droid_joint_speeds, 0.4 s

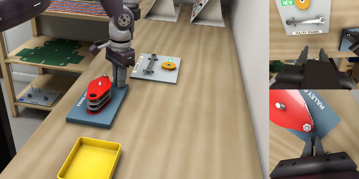R joints -37 57 26 67 0 30 -21, 428 86 33, -1 0 -100, -84 54 0, 12. L joints 10 27 32 104 0 17 -18, 390 251 124, -1 0 -100, -14 -99 0, 40. Torso joints 864. Base. Camera 725 -704 517, -25 82 -52, 95 32 4

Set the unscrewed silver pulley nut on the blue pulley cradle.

[0.00, 0.02, 0.00, -0.02, 0.00, 0.00, 0.00, 1.00, 0.00, 0.00, 0.00, 0.00, 0.00, 0.00, 0.00, 0.57, 0.000, 0.000, 0.000, 0.000]
